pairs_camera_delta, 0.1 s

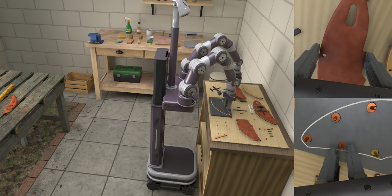R 622 66 1888, 0 85 53, -37 -49 79, 20. L 758 -117 2150, 0 85 53, 99 8 -12, 85. Base. Camera 1097, 1 -85 -53

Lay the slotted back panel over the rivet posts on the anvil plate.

R: position x=-2 y=-8 z=-11 rotation rx=+0.1 ry=+0.1 rz=-0.1 | L: position x=-30 y=+7 z=-31 rotation rx=-0.1 ry=-0.1 rz=+0.2 grip=-10 | base forward=+0 left=+0 turn_left=+0.0
